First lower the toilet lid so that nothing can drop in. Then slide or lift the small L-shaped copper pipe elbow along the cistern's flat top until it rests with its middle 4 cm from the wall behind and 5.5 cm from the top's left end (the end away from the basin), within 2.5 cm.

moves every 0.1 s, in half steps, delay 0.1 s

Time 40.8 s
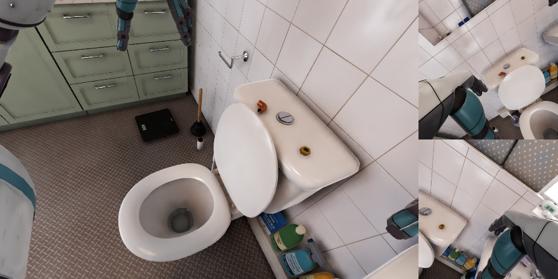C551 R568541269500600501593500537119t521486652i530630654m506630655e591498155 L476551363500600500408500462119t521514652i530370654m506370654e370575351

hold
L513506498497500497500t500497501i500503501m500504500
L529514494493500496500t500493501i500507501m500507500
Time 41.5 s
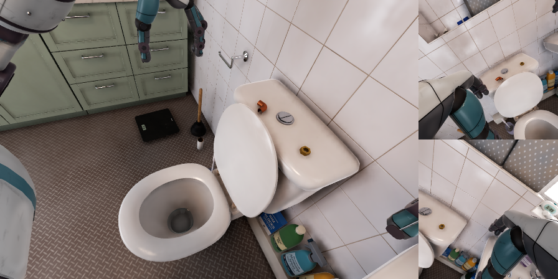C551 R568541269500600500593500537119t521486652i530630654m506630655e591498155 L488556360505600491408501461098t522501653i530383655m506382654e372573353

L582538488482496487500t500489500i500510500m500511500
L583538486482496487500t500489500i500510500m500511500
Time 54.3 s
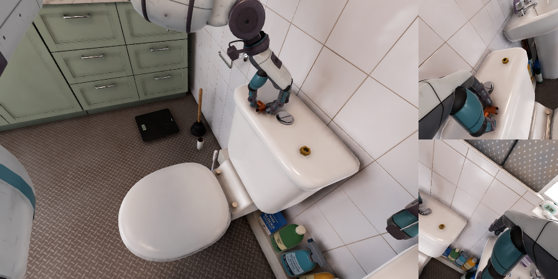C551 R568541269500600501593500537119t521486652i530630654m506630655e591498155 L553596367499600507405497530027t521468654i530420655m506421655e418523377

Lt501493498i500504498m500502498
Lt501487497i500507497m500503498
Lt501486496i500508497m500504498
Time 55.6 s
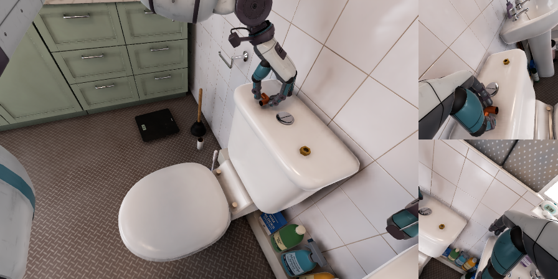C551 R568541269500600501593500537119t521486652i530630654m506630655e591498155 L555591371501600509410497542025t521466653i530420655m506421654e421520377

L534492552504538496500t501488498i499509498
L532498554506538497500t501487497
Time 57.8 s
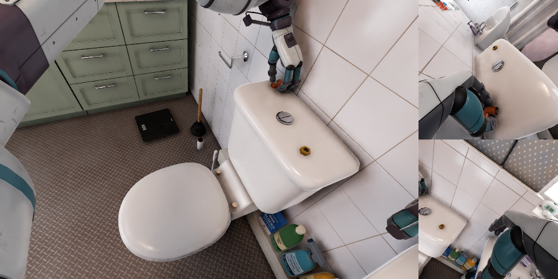C551 R568541269500600501593500537119t521486652i530630654m506630655e591498155 L572596398513599511449497586028t521468653i530419654m506420655e455518377

L500490500t500505500i500495500m500494500
L499478499t501507500i500492500m500491500
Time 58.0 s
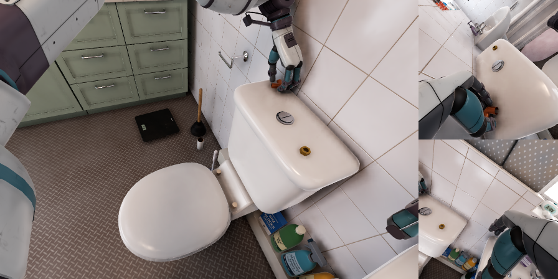C551 R568542269500600501593500537119t521486652i530630654m506630655e591498155 L572596398513599511449497586029t521468653i530418655m506419655e455518377

L494458500t501505500i500494500
L489442503t501501500
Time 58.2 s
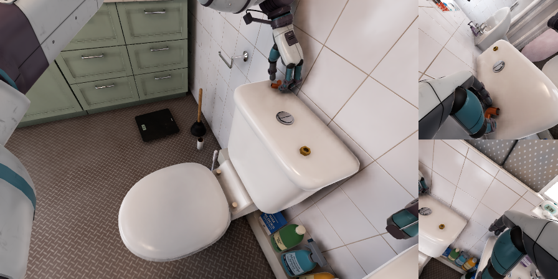C551 R568542269500600500593500537119t521486652i530630654m506630655e591498155 L572593398513599511449497586040t521473653i530412654m506412655e453517377

L479424505m500499500
L469414507
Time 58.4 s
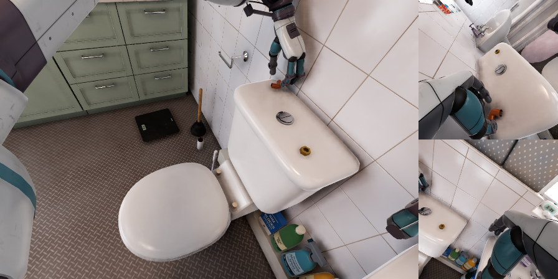C551 R568542269500600500593500537119t521486652i530630654m506630655e591498155 L571588398513598512449497586042t521474653i530411654m506410655e452516377

L462418506
L461430505
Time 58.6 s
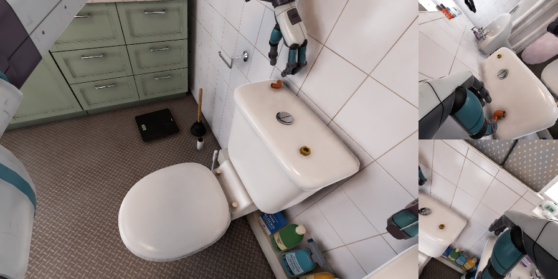C551 R568542269500600501593500537119t521486652i530630654m506630655e591498155 L568579399513598512449497586042t522473653i530411654m506410655e449513377

L463444502
L470458500
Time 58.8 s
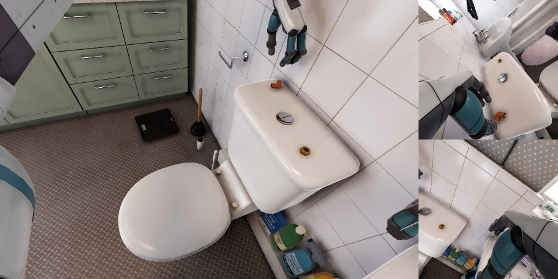C551 R568541269500600501593500537119t521486652i530630654m506630655e591498155 L562569400513598512449497586042t522473653i530411654m506410655e442511377

L484478499
hold
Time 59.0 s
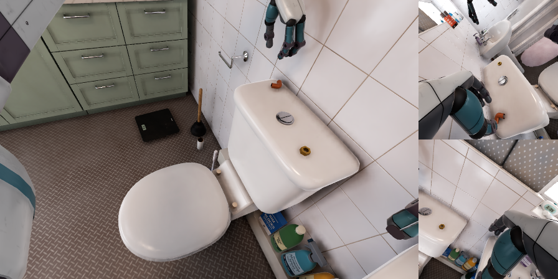C551 R568541269500600501593500537119t521486652i530630654m506630655e591498155 L560566399513598512449497586042t522473653i530411654m506410655e441511377

hold
hold
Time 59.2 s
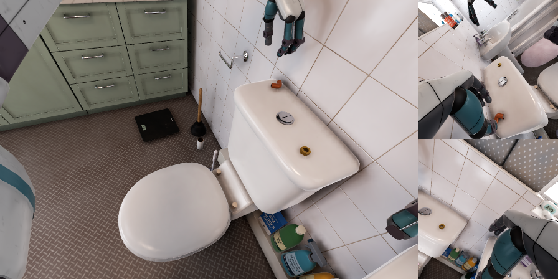C551 R568541269500600501593500537119t521486652i530630654m506630655e591498155 L559565399513598512449497586042t522473653i530411654m506410655e440511377

L500500500
hold
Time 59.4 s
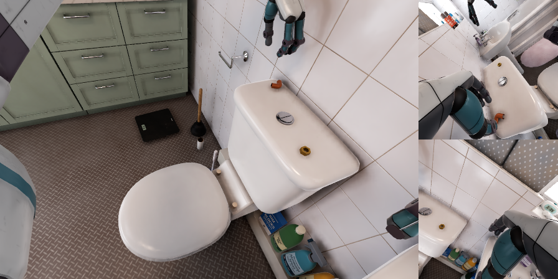C551 R568541269500600500593500537119t521486652i530630654m506630655e591498155 L559565399513599511449497586042t522473653i530411654m506410655e440511377

L500498500
L501498499
hold
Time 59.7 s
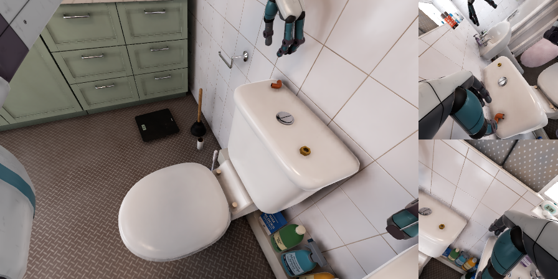C551 R568541269500600501593500537119t521486652i530630654m506630655e591498155 L559565399513599511449497586042t522473653i530411654m506410655e440511377

hold
hold
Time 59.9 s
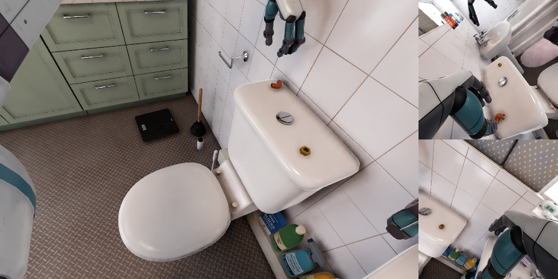C551 R568541269500600501593500537119t521486652i530630654m506630655e591498155 L559565399513599511449497586042t522473653i530411654m506410655e440511377

hold
hold
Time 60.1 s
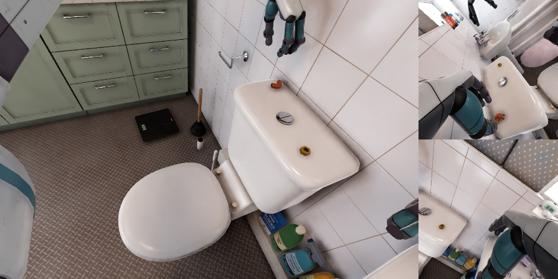C551 R568541269500600501593500537119t521486652i530630654m506630655e591498155 L559565399513599511449497586042t522473653i530411654m506410655e440511377

hold
hold
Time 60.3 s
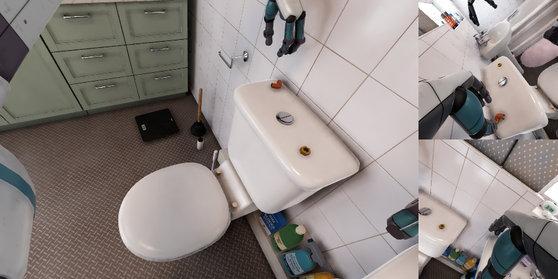C551 R568541269500600501593500537119t521486652i530630654m506630655e591498155 L559565399513599511449497586042t522473653i530411654m506410655e440511377

hold
hold
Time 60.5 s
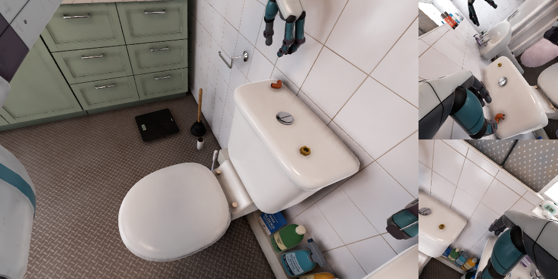C551 R568541269500600501593500537119t521486652i530630654m506630655e591498155 L559565399513599511449497586042t522473653i530411654m506410655e440511377

done
